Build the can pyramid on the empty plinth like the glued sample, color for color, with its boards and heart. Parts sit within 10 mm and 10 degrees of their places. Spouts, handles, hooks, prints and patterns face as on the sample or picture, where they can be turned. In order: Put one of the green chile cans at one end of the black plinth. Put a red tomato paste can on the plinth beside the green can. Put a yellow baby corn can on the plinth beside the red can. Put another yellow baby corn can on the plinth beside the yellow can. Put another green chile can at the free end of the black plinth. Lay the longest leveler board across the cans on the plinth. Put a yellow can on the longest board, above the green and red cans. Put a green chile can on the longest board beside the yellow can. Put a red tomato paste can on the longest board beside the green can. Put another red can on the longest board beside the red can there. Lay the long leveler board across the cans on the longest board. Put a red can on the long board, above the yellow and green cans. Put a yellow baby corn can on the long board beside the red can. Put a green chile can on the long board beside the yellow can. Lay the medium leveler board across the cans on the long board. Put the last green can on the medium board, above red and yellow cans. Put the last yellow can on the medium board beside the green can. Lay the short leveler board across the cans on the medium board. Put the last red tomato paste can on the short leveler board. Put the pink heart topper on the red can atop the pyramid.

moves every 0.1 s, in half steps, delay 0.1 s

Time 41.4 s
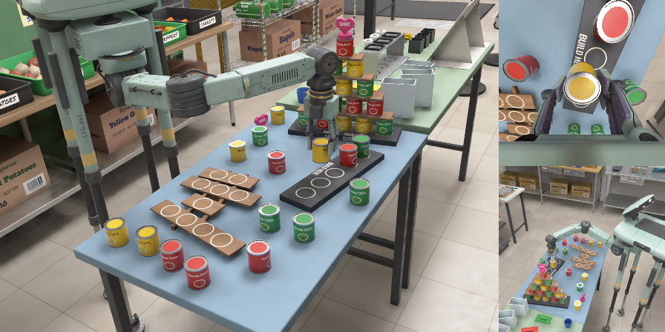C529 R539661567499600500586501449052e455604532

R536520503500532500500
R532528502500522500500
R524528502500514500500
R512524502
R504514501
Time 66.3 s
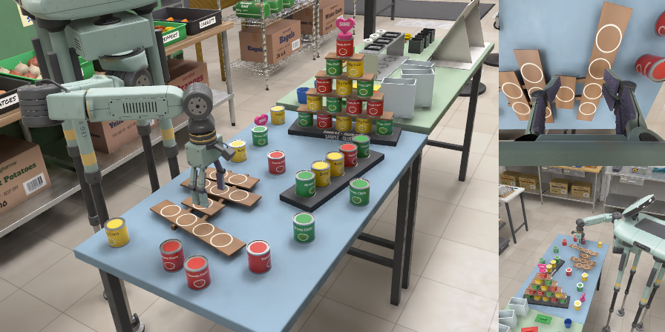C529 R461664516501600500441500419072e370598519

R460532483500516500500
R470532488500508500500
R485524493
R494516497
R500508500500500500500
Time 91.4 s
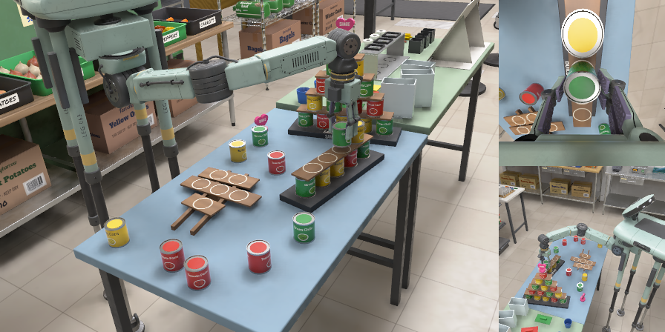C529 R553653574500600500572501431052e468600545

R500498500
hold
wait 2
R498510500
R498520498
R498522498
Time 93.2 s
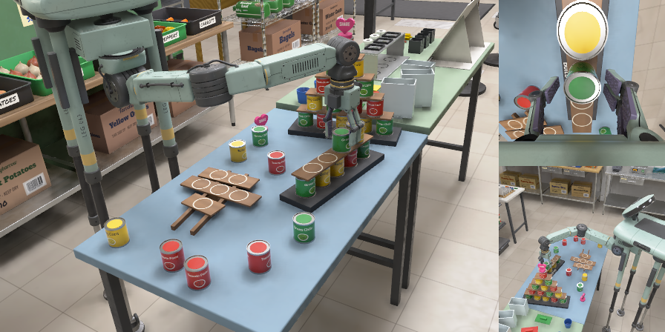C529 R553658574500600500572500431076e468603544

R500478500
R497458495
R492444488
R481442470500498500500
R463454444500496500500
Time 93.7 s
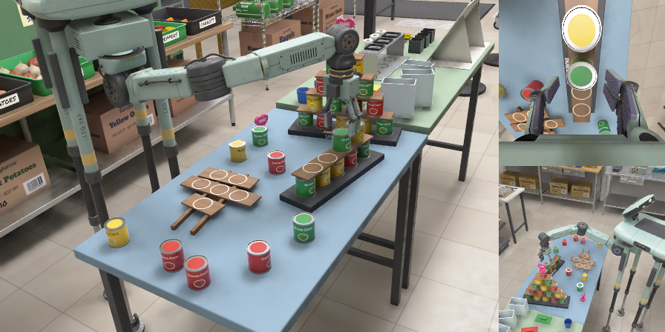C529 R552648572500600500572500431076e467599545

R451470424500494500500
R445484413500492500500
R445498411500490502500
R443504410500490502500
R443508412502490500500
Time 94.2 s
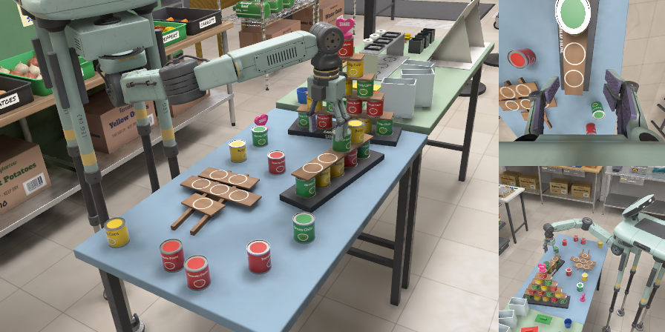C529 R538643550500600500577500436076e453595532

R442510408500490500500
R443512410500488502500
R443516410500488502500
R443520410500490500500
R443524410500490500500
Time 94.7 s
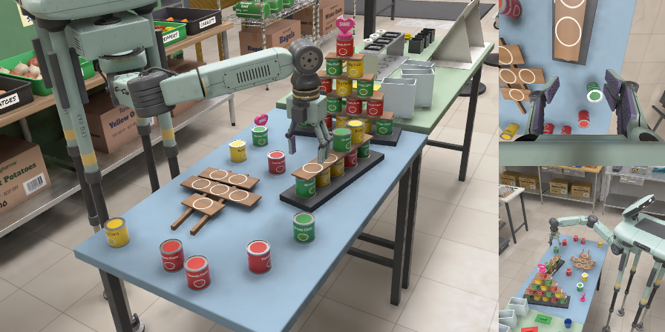C529 R523646527500600500583500444076e436598522

R445526411500490502500
R447528413500490502500e453524481
R445528413500490500500
R445528415500490500500
R443530412498490500500
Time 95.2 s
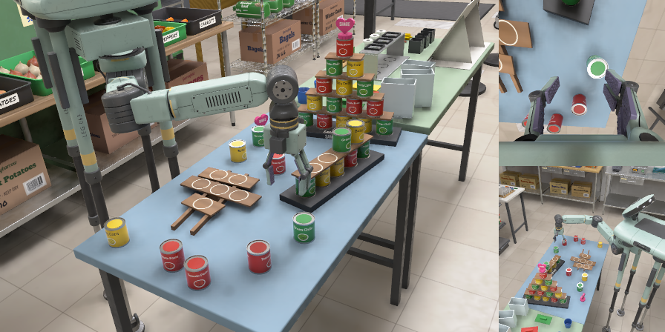C529 R509653503500600501588500453076e421603516

R445534413498490500500
R448534415500490500500
R451536422500492500500
R457536435498494502500
R468534451
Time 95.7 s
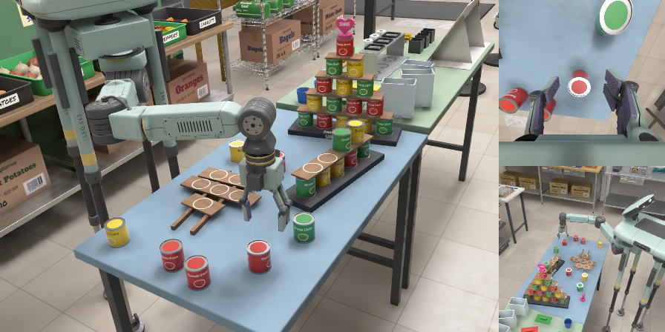C529 R494662481500600501592500460076e411608513

R481526470
R491520484500500500500
R497514493
hold
hold
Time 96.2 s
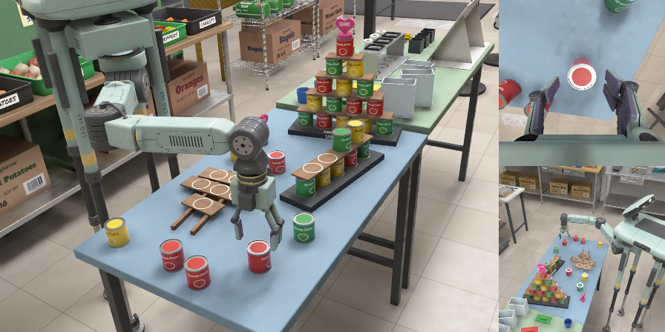C529 R491668475500600500592500461076e409612512

hold
hold
R500514500
R498528500
R498540500
R500542500
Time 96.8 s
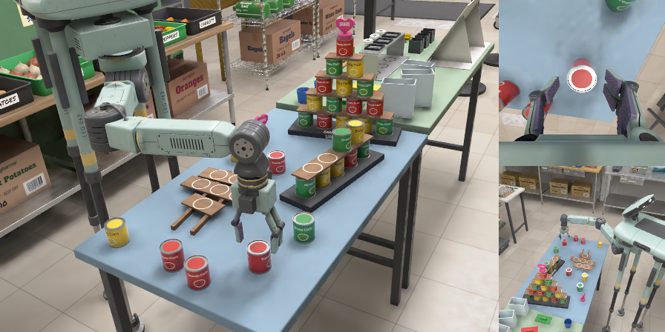C529 R491671475500600500592500461076e409613512

R500534500
R500522500
R500510500
hold
hold
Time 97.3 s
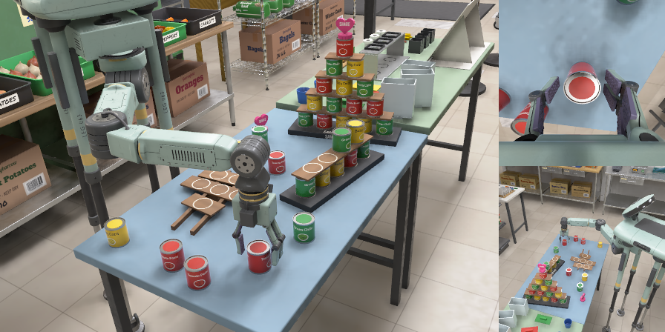C529 R491679475500600500592500461076e409617512

R500500500500500500460
R500500500500500500460
R500500500500500500460
R500500500500500500460
R500500500500500500460
R500500500500500500460
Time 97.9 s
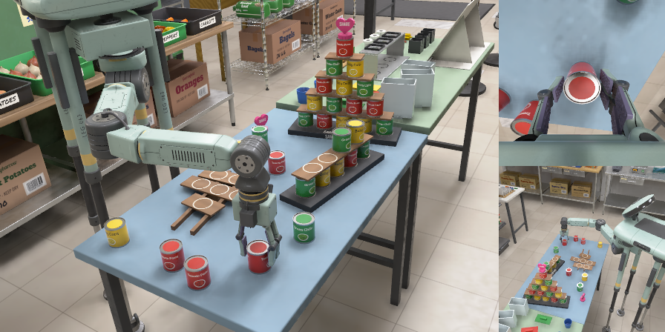C529 R491679475500600500592500461055e409617512

R500500500500500500490
R500500500500500500490
R500498500500500500490
R500484500
R502466502
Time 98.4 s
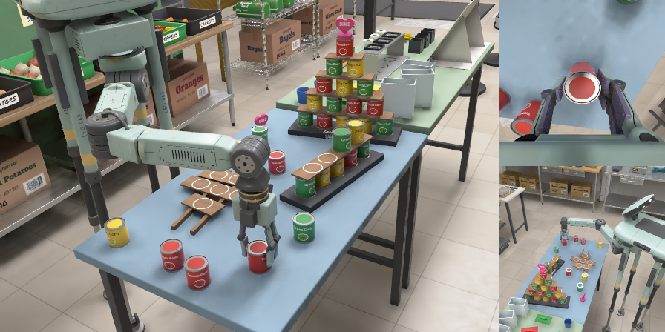C529 R491679475500600500592500461052e409617512

R509444516
R519430532500502500500
R533428555500506500500
R544438573500510500500
R550452584500512500500
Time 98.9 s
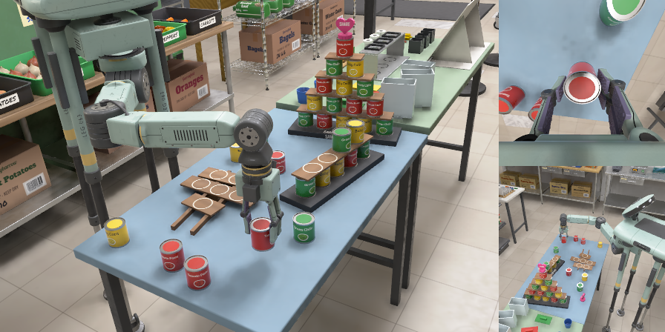C529 R495664481500600500591500459052e410609513

R553458587500512500500
R551464589500512500500
R552466591502512500500
R554472591502512500500
R556480594500512500500
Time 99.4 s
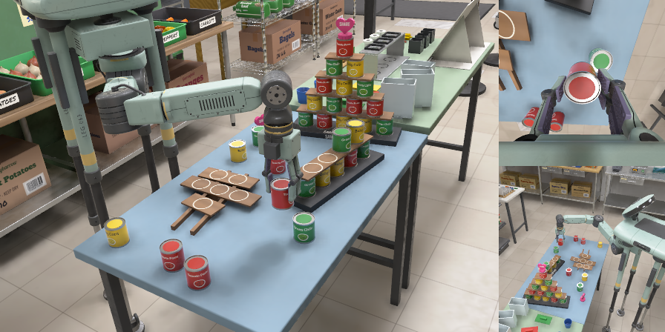C529 R508653504500600500586500449052e419603515

R554488591500512500500e552498516
R556490594500512498500
R554494591500512500500
R554494593500512500500
R554496593502512500500
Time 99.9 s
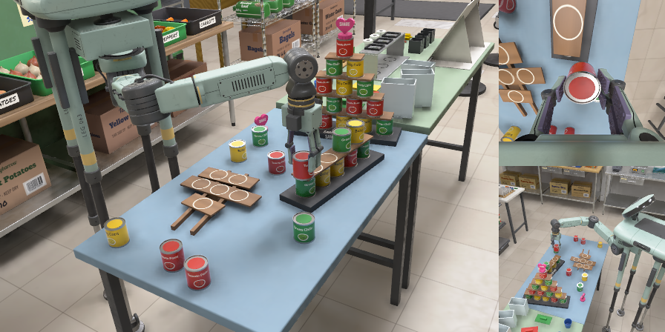C529 R524650532499600499579500439052e437600522

R554498593502512498500
R553502589500512498500
R548504582500510498500
R541508566
R528512548500502500500
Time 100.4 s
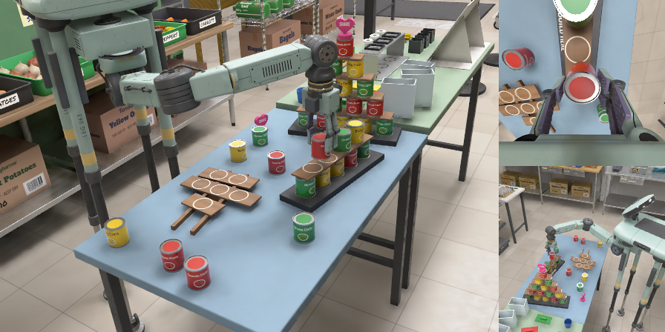C529 R537650554500600500573500432052e451599530

R517514530
R507512516
R501506504
hold
hold
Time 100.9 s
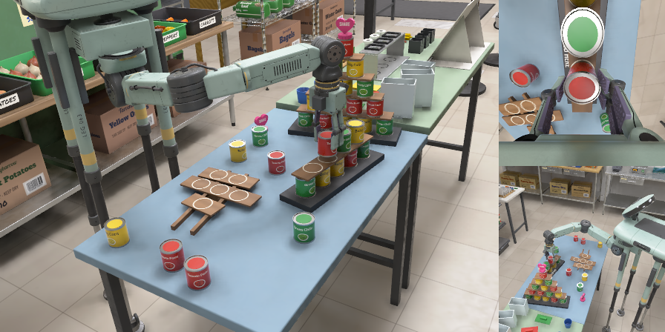C529 R541653562500600500572500431052e456601533

R500510498
R500520498
R500522500
R500516500
hold
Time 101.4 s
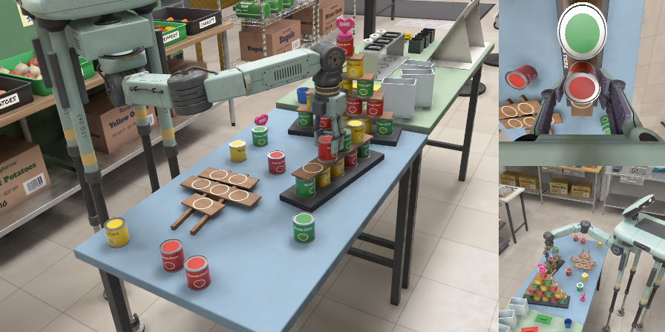C529 R541657562500600500572500431052e456602533

hold
R500502500500500500524
hold
hold
hold
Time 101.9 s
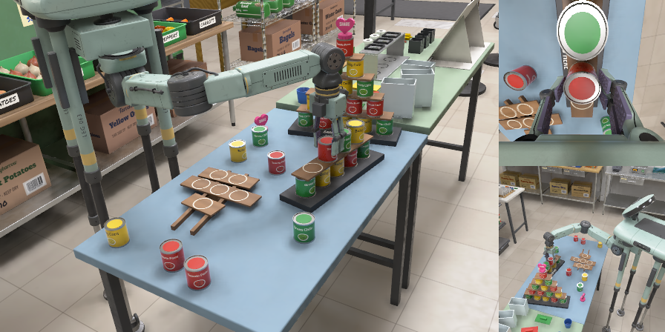C529 R541658561500600500572500431059e456603533

hold
hold
R500498498
R500484498
R498468498
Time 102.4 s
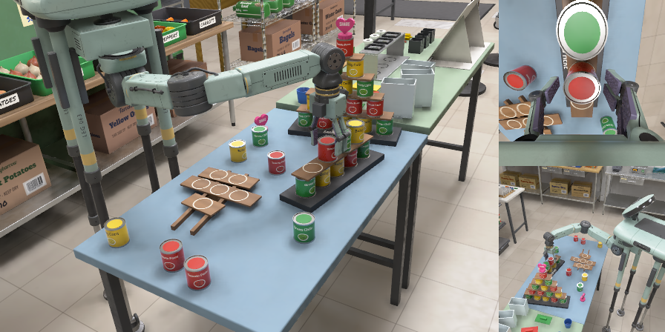C529 R541657561500600500572500431076e456603533

R493452495
R486442485
R466448461500502500500
R448462440500506500500
R434478425500512500500
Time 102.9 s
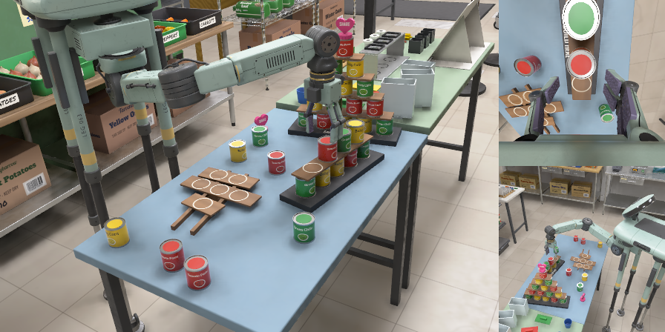C529 R536645555500600500572500430076e452597531

R429490422500514500500
R429500420500514500500
R431504420500514502500
R431508422500516502500
R429510422500516502500
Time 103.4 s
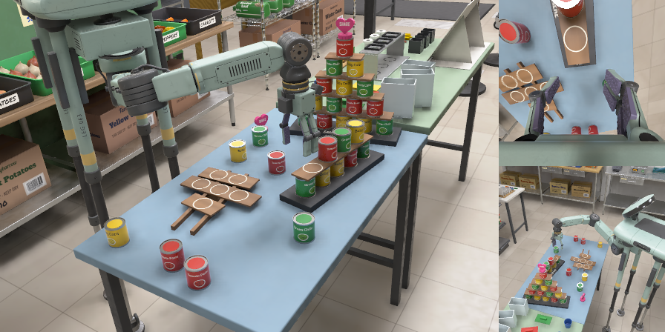C529 R517643534501600500562499421076e431595520

R431512422502514500500
R431514420502514500500
R431516420500516502500
R429520420498516502500
R431522422500514500500
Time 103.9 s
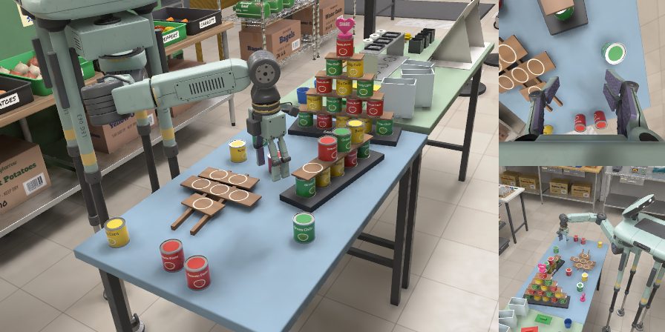C529 R499647513500600500550500413076e411598515

R431524422500514500500e440522493
R431524420500516502500
R431526420500516502500
R431526422500516500500
R433526425498516500500
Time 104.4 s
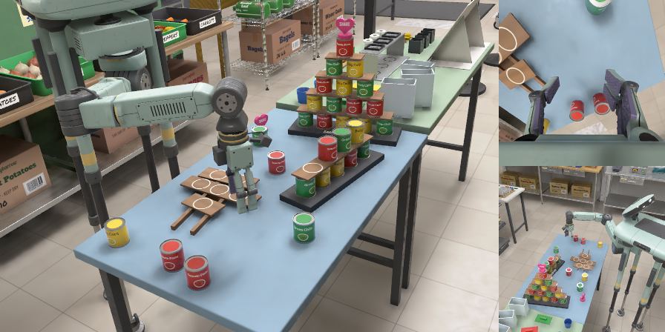C529 R480654491500600501537500407076e395603513

R433528423498514500500
R433530423500514500500
R436532427500512502500
R443534435500510502500
R456532451
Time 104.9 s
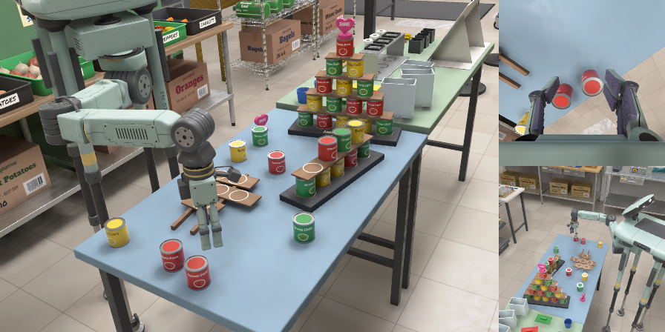C529 R461663470500600501524501403076e383608514

R468530464498502500500
R482522478
R492516490
R498510498
hold
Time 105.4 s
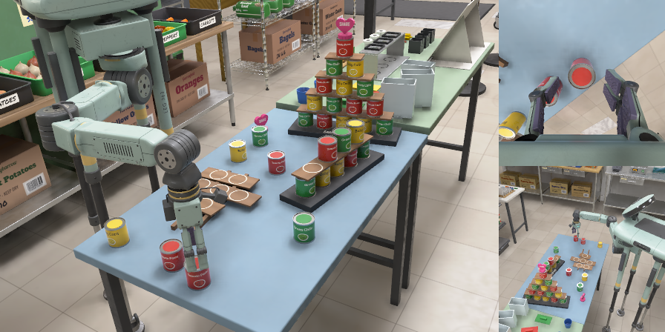C529 R456668464500600500524500403076e381610514

hold
hold
R500514500500502500500
R500528500500504500500
R500540502500504500500
R500542500
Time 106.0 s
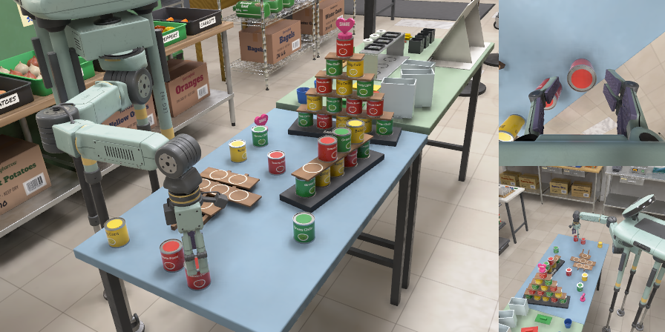C529 R456672464500600500522500402076e381613514

R500536500500502500500
R500522500
hold
R500502500
hold
